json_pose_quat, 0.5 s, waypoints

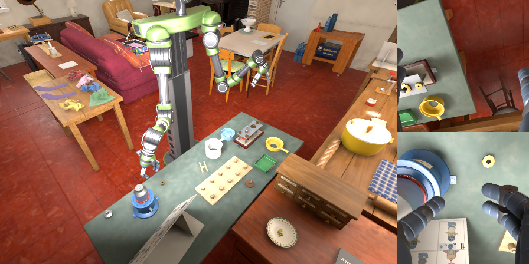R 419 -617 951, -1 0 -100, -20 98 0, 42, tips 0 -30 145, 12 29 147, -12 30 147. L 385 480 1067, 0 0 -100, 34 94 0, 126, tips 0 75 145, 12 -74 147, -12 -74 147. Base. Camera 1136 -902 1875, -56 51 -66, 69 72 -3
{"right": {"position": [0.419, -0.617, 0.951], "rotation": [0.004, 0.099, -0.995, 0.001], "gripper": 0.042, "thumb": [0.000, -0.030, 0.145], "index": [0.012, 0.029, 0.147], "middle": [-0.012, 0.030, 0.147]}, "left": {"position": [0.385, 0.480, 1.067], "rotation": [0.001, 0.174, 0.985, 0.001], "gripper": 0.126, "thumb": [0.000, 0.075, 0.145], "index": [0.012, -0.074, 0.147], "middle": [-0.012, -0.074, 0.147]}, "base": [0.000, 0.000, 0.000]}

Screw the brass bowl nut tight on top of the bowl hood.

{"right": {"position": [0.395, -0.552, 0.822], "rotation": [0.001, 0.099, -0.995, 0.000], "gripper": 0.043, "thumb": [0.000, -0.031, 0.145], "index": [0.012, 0.030, 0.146], "middle": [-0.012, 0.030, 0.146]}}
